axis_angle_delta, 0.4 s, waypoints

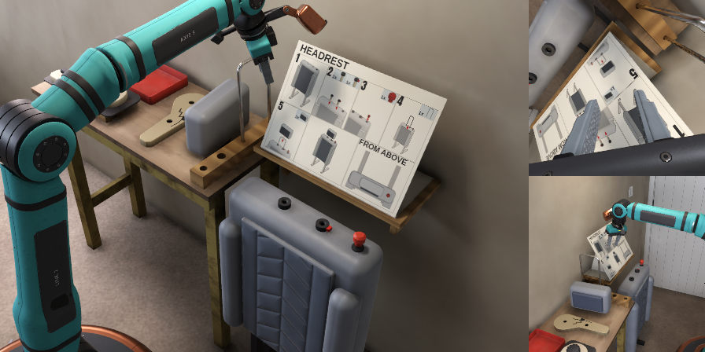R 725 181 1104, 29 -1 -96, 30 95 9, 40. Camera 27 -893 1864, 42 64 -65, 84 -54 1

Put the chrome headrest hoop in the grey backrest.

position: 1.0 10.8 1.3; rotation: -0.21 -0.27 0.94 25.8
